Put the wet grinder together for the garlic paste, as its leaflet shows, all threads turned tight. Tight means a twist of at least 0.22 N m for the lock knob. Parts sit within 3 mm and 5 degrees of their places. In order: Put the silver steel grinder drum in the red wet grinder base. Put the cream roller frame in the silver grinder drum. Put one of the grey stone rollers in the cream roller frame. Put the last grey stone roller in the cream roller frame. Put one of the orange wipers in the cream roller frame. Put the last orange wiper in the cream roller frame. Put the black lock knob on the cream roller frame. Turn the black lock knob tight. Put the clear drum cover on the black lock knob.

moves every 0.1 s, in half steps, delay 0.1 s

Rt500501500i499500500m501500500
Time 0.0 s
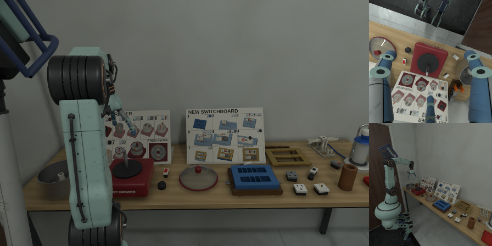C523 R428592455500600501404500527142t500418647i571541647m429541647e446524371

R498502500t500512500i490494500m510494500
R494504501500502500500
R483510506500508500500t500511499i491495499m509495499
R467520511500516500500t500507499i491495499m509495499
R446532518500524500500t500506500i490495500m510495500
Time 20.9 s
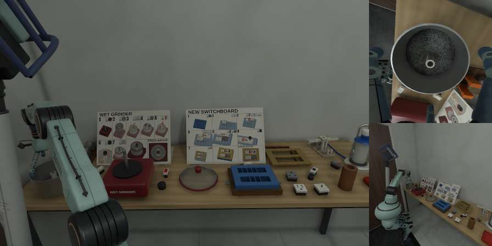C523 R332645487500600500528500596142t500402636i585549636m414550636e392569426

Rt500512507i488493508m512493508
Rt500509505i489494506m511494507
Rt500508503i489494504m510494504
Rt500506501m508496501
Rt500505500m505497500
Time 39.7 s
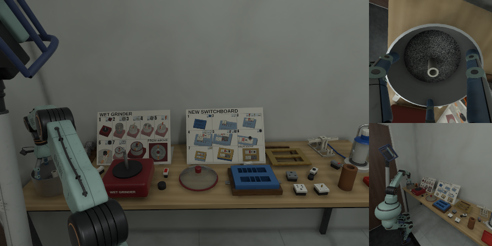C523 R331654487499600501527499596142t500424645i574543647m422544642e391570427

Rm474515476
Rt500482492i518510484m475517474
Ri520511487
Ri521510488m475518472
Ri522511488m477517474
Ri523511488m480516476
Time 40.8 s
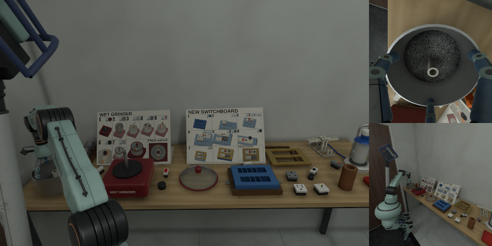C523 R332654487499600501529499596142t500424645i575543643m424545645e391570427

Ri526515480m487509481
Ri526516479m486509481
Ri526516478
Ri526517477
Ri526518476m483508489
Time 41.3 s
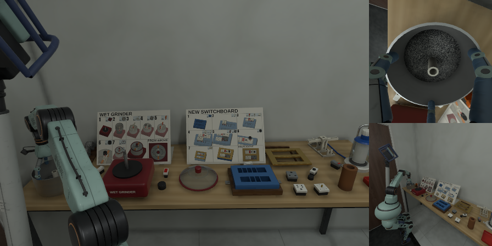C523 R332654487499600501529500596142t500423645i577542643m426546638e391570427

Rm482508489
Ri526519474m481508489
Ri527520472m480508489
Rt500483494i528520471m479508490
Ri528520470m478508490
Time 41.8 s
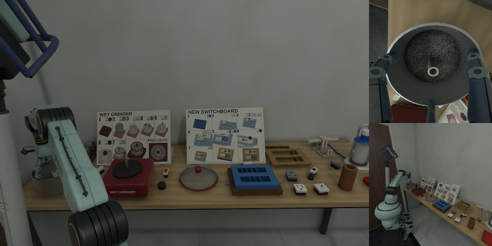C523 R332653487499600501528500596142t500423645i576543646m425546639e392570427

Ri527519471
Ri525517473m478508487
Rt500482492i524515475m478508485
Ri522514476
Rt500481492i520513478m477508484
Ri518511479m477508483
Ri516510480
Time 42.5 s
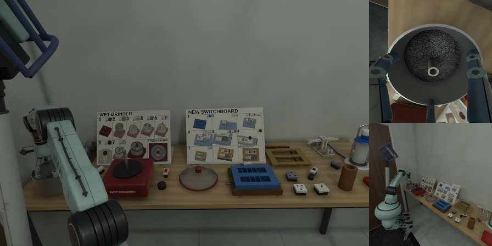C523 R332653487500600501527499596142t500424645i574544646m423545643e391571427

Ri516510480m476509482
hold
Rm477511482
Ri520510487m478512481
Rt500484493i521510488m478513481
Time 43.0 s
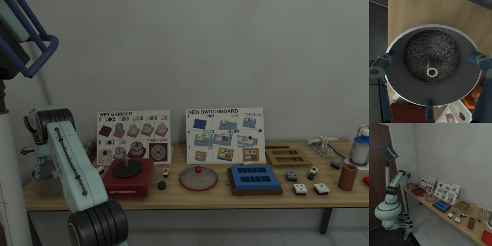C523 R331654487501600500527500596142t500422645i572544638m421543642e391572427

Ri522511488
Rt500484494i523511488m478514481
Rt500484494i525512487m477514481
Ri525512486
Ri526512484m476514480
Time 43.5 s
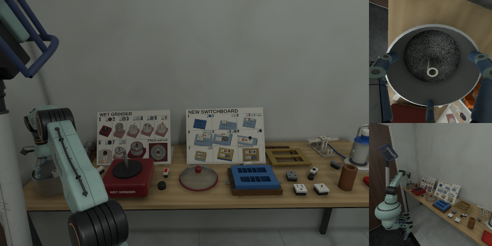C523 R332653487500600501528500596142t500423645i573544641m422544642e391571427

Ri527512483
Ri528513481
Rt500488496i514505493m482509487
Rt500502501i498497501m504497502
Rt500503501i492494502m508495504
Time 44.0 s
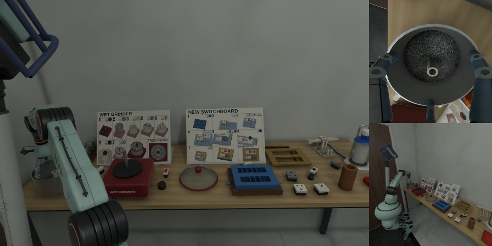C523 R332653487499600501528499596142t500423645i574544644m422545642e391570427

Rt500504501m509495504
R500502500i492495502m508496504
Ri495497501m508496502
hold
Rt500496500m505497500
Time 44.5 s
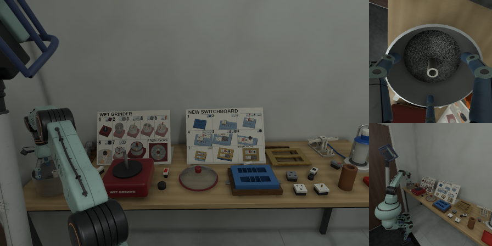C523 R332654487500600500528500596134t500426646i564537646m433538647e391571427

Rt500504502i491495502m508496502
Rt500499500i499500500m501500500
Rt500506501i493496501m507496501
R500498500t500499499i503502499m498501499
Rt500500499i503502499
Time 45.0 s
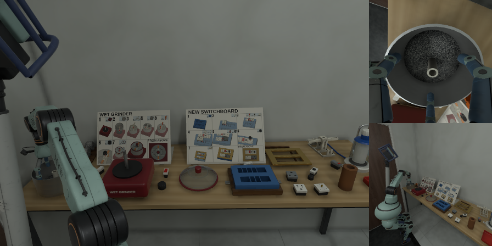C523 R332654487500600500528500596123t500428647i559534647m441534648e391571427

R500496500
R500494500
R500486500
R500476500
R500470500
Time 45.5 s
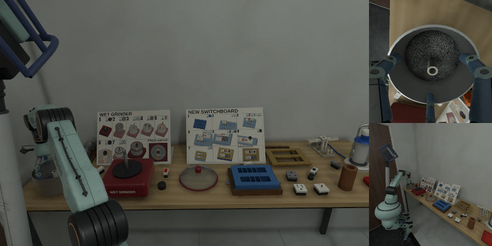C523 R332651487500600500528500596128t500427646i562536646m438536647e391571427

R500468500
R500476500
R500486500
R500494500
hold
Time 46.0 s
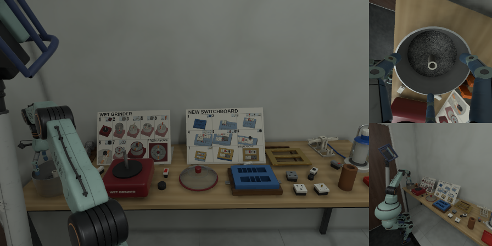C523 R332645487500600500528500596129t500427646i562536646m438536647e392569426

hold
hold
Ri501500500m499501500
Rt500497501i503502501m496502500
Rt500493501i506503501m494503500
Rt500493501i507504500m493504500
Rt500494500
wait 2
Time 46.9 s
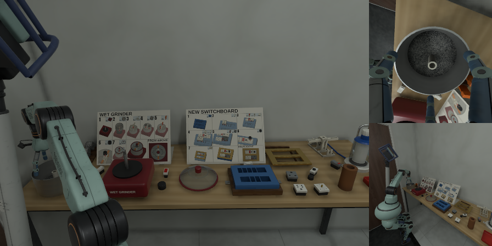C523 R332645487500600500528500596142t500419647i571541647m429541647e392569426

hold
R502500502t500502500i498499500m502499500
R503502506t500512500i489494500m510494500
R505508507m510494500
R505516507t500510499i490494499m509495499
R503522504t500507499i491494499m509495499
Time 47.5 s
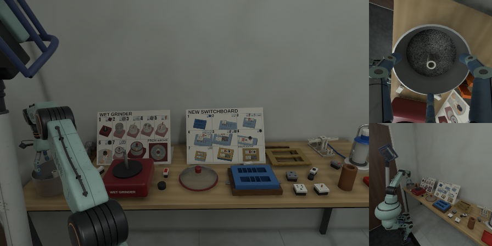C523 R332646488500600500528500596125t500429647i561535647m439535647e392569426

R500530500t500506500i490494500m510494500
R500532500t500506500i489494500m510494500
R500532500t500506500i489494500m511494500
R500530500t500507500i489494500m510494500
R500530500t500508500i489494500m510494500
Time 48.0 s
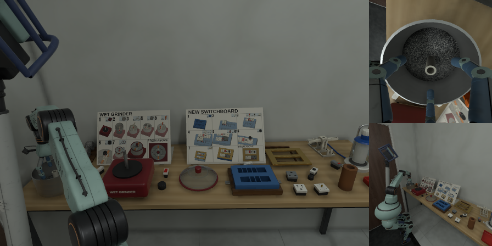C523 R333655488500600500528500596096t500439647i546527646m453527647e391572428

R502530498t500509500i489494500m510494500
R502532500t500509500i490494500m510494500
R500532500t500509500i490494500m510494500
R500530500t500510500i490494500m510494500
R500522500t500512500i496498500m509495500
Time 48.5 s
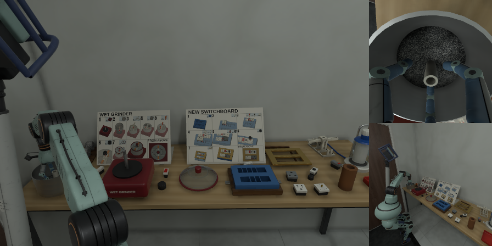C523 R333663488500600500528500596065t500452647i531518646m467519647e390575429

R500514500t500512500i496498500m504498500
Rt500512500i498498500m503498500
Rt500502499i496497499m504498499
Rt500509497i485491495m515491495
Rt500503499i497499499m503498499
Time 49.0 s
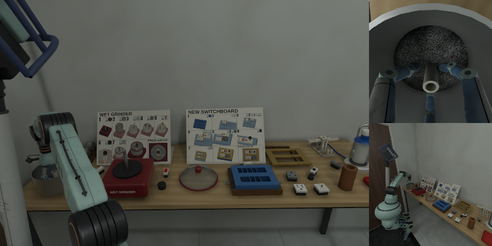C523 R333666488500600500528500596044t500466646i525514646m475514646e390576429

Rt500512497i490495496m510494496
Rt500517495i485492492m515492492
Rt500499502i506504503m494504503
Ri510505504m490506504
Rt500490504i512507504m488508504
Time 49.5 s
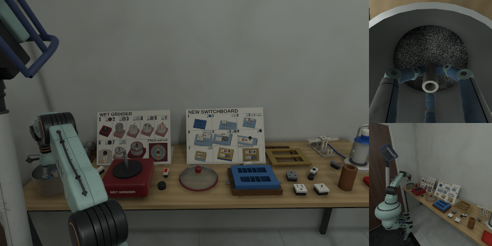C523 R333666488500600500528500596026t500477644i518511644m483510644e390576429

Rt500496501i506503501m494504501
Rt500499500i501501500m499501500
Ri499499500
Rt500501500m501499500
Rt500505500i496497500m504497500
Ri495497500m504497500
Rt500505500i495497500m505497500
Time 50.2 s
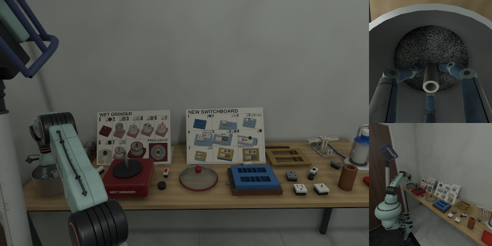C523 R333666488500600500528500596038t500473647i524514647m476514647e390576429

Rt500505500i495497500m505497500
Rt500505500i495497500m505497500
Rt500505500i495497500m505497500
Rt500505500i495497500m505497500
Rt500505500i499500500m505497500
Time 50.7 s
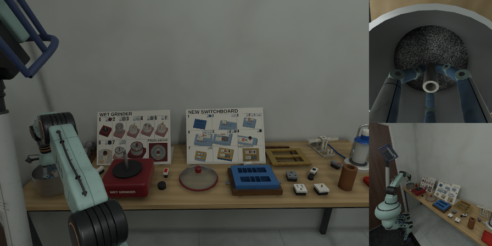C523 R333666488500600500528500596023t500481647i518510647m483510647e390576429

Rt500504498i493496497m506497497
Rt500513493i481489489m518490489
Rt500518490i475486484m523487484
hold
Rm521488486
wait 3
R500498500
R500496500
R500494500
R500492500t500518490i476485484m522487485
R500490500t500520488i473484481m525485482
R500488500t500523487i470482478m527484480
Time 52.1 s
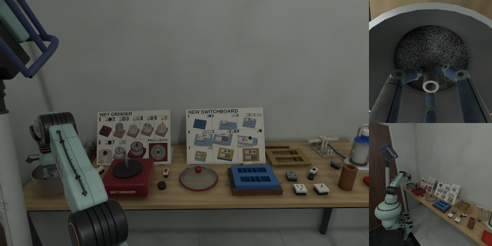C523 R333666488500600500528500596019t500483646i516509647m485509646e390576429

R500486500t500524486i469482477m529483479
R500486500
R500484500
hold
R500486498
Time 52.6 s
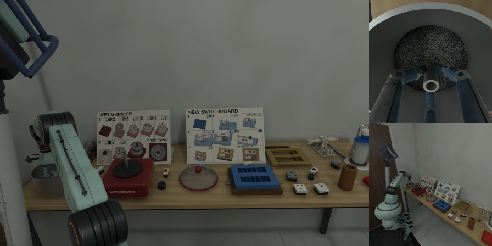C523 R333665488500600500528500596018t500483646i516510647m486508646e390575429

R502486498
R502484500i470480476m529484478
R500476500
R500478500
R502484498
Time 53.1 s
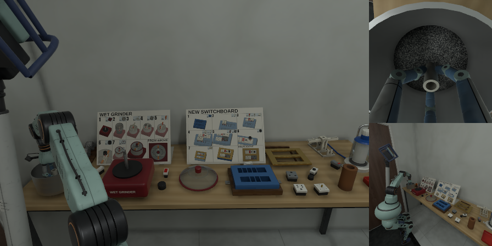C523 R333663488500600500528500596018t500483646i516509647m486508646e390575429

R502488498
hold
R500490500
hold
hold
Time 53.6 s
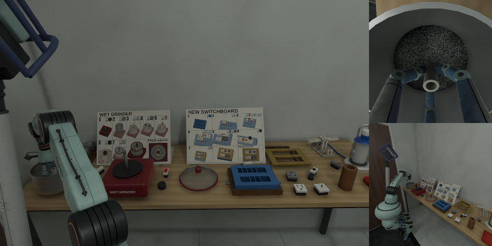C523 R332662488500600500528500596018t500483646i516509647m486508646e390574429

hold
hold
hold
R502490498
hold
hold
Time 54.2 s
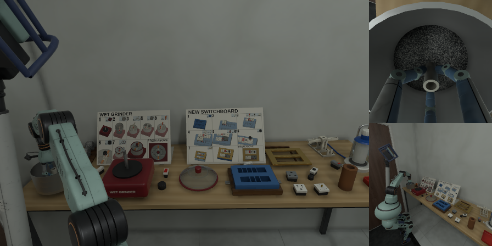C523 R333662488500600500528500596018t500483646i516509647m486508646e391574429

R502486500
R502482500i470479476m528485478
R502472498
R500462498
R500458500
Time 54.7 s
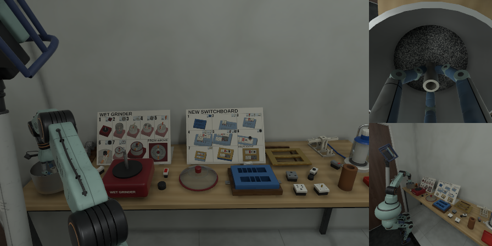C523 R333660488500600500528500596018t500483646i516509647m486508646e391573428

R500460500
R500468500
R502478498m527484480
hold
hold
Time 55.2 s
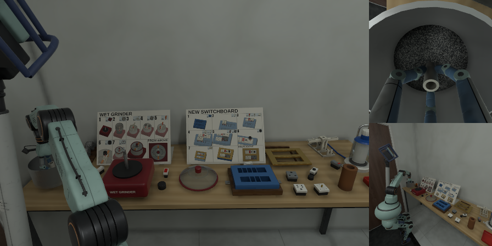C523 R333653488500600500528500596018t500483646i517508647m487508646e392571427

hold
hold
hold
R500486500
R500478500
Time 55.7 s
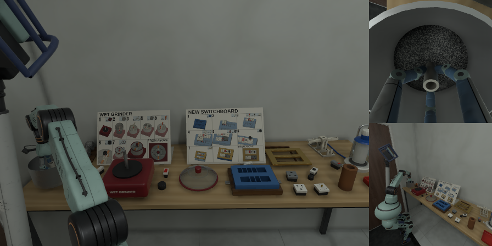C523 R333653488500600500528500596018t500483646i517509647m487508646e392571427

R502466498
R502454498
R506438499500502500500
R510426499
R522412497500504500500
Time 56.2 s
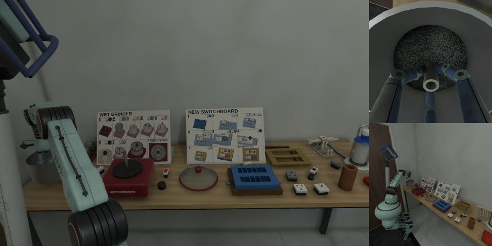C523 R333645488500600500528500596018t500483646i517508647m487508646e392569426

R534406497500506500500
R550408495500508500500
R566416493500512500500
R580430493500514500500
R592442491500516500500
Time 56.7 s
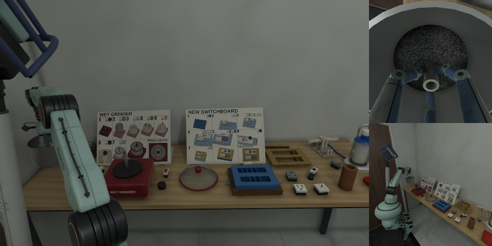C523 R344623487500600500535500594018t500483646i517508647m487508646e401557422

R598456491500518500500t501524486m526484481
R602464490500520498500
R604468490498518498500
R606470492500518500500
R604470492500520500500
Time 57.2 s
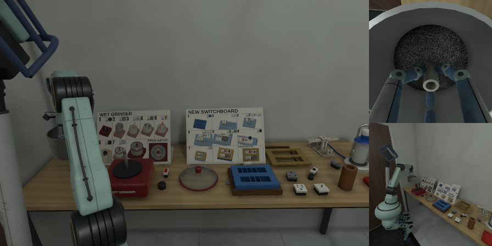C523 R371613485500600500550500586018t500483646i517509647m487508646e419542413

R604470490500520498500t501524486i469480475
R606470490500518498500t501524486m525484481
R606470490500518500500t501524486
R600470490500518500500t501524486
R596470491500518498500t501524485
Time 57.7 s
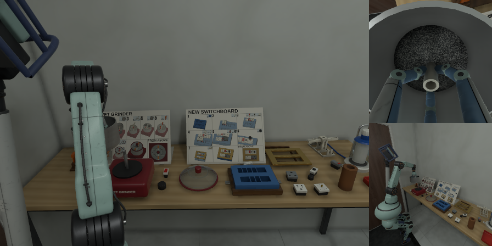C523 R400608483499600500565500576018t500483646i517509647m486508646e434534403

R582474493500516498500t501524485i469480475
R570478494500512498500t501524485
R556486494500510498500t501524486
R542494496500508500500t501524486
R526508498t501524486
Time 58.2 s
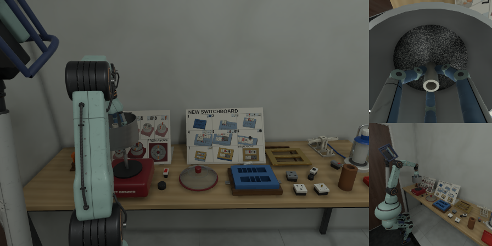C523 R422604481500600500575500566018t500483646i516509647m486508646e440531397

R516516498500502498500t501524486
R508514497t501524486
R502504498t501524486m525485482
Rt501524486
R500492500t501524485i469479474
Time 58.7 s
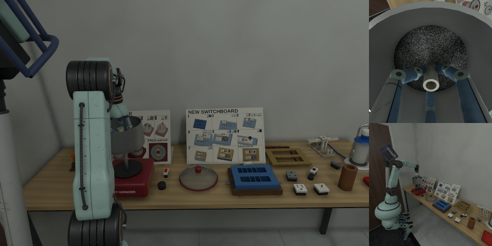C523 R426609481500600500576500564018t500483646i516509647m486508646e441531397

R500492500t501524485
Rt501524485
Rt501524485
Rt501524486
Rt501524486
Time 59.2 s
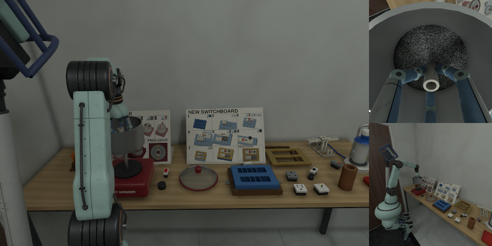C523 R426609481500600500576500565018t500483646i516509647m486508646e441531397

Rt501524486i468479474
Rt501524485
R500496498t502524485
R500500498t502524485
R500508498502500502500t502524486
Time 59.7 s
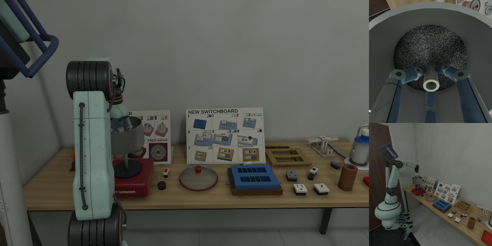C523 R426609481500600500576500565018t500483646i516509647m486508646e441531397

R500516498t502524486
R501518496502500500500t502524486m524485483
R502518498t502524486
R500518498t502524486
R500522498t502524485i468478473
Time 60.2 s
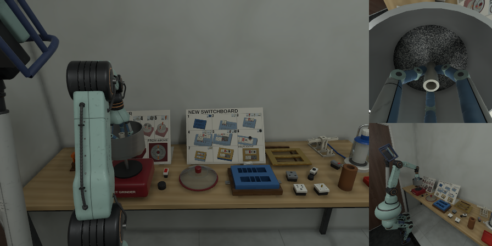C523 R426615481500600501576499565018t500483646i516509647m486508646e441531398

R500532498t502524485
R502540498t502524485i469479474
R502544498t502524486
R502544498t502524486i469478474
R502546498t502524485
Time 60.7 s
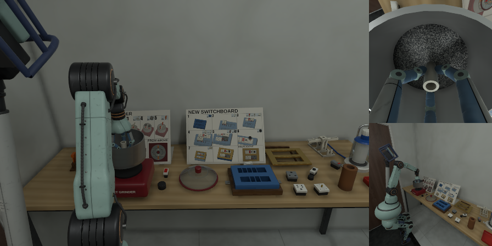C523 R426627481500600501576499565018t500483646i516509647m486508646e441532401

R502544498t502524486m524486483
R501536496t502524486
R502526498t502525485
R502514498t502525485i469479475
R504504497t502525485i469479474
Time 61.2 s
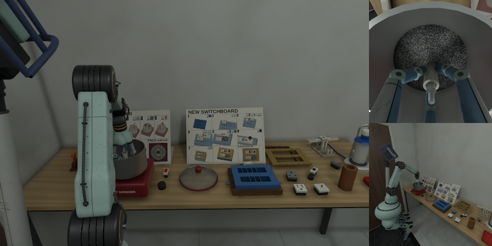C523 R426640481500600501576499565018t500483646i516508647m486508646e440535406

Rt502524486
Rt502524486i469480475
Rt502524486
Rt502524486i469479475m523486484
R502502498t501519490i475483482m518489488
Rt500507497i491494495m506496497
R502500498t500499500i501501500m499501500
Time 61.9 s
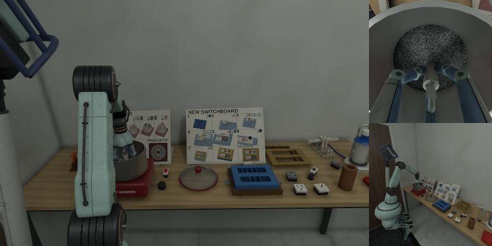C523 R426641481500600502576499565018t500482646i517508647m486508646e440535407

R502500498t500497500i503501500m497502500
R502498498t500495500i504502500m496502500
R502494498t500483500i514509499m484509500
R500486500t500477500i521514498m479512500
R500468500t500482500i516510499
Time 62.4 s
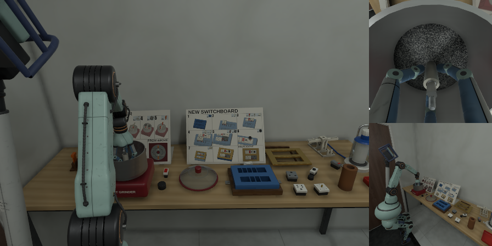C523 R426641481500600501576499565032t500475646i523512647m481511646e440535406

R500446500i508505500
R500418500t500498500
R498398502
R498392502498492500500
R500402500498482500500
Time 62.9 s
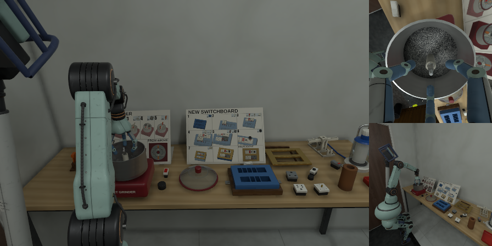C523 R426622481500600502576499565070t500457646i538521646m463521646e441532399

R500428502500464498500
R500456500498442498500
R500484500498418500500
R500504502498402500500
R500510500498404500500
